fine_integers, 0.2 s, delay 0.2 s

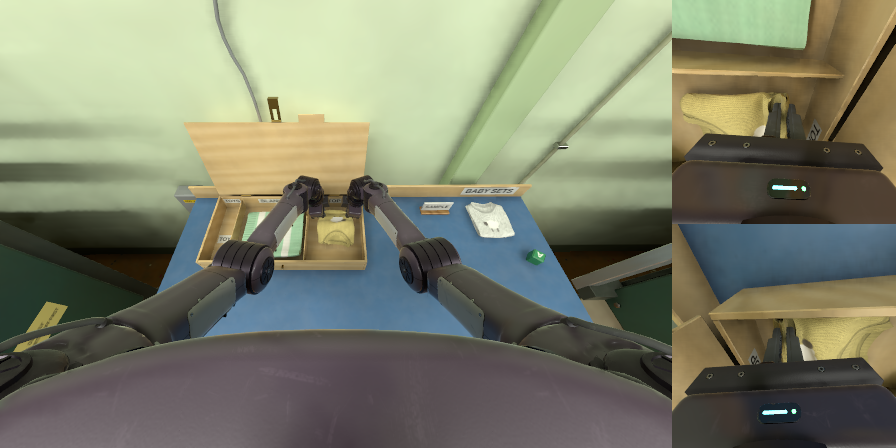R 653 -50 43, 21 17 -96, -98 5 -20, 7. L 654 53 44, 21 -18 -96, 98 2 21, 8. Base. Head 0 57. Camera 127 0 785, 54 0 -84, 0 -100 0
65272,-5039,4332,-20003,20623,-398,658,65389,5344,4361,20199,20326,323,791,0,0,0,-6,10000

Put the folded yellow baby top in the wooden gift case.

65929,-4972,4543,-20005,20634,-396,4245,66077,5332,4470,20215,20340,291,3191,-6,-20,-1,-4,10000
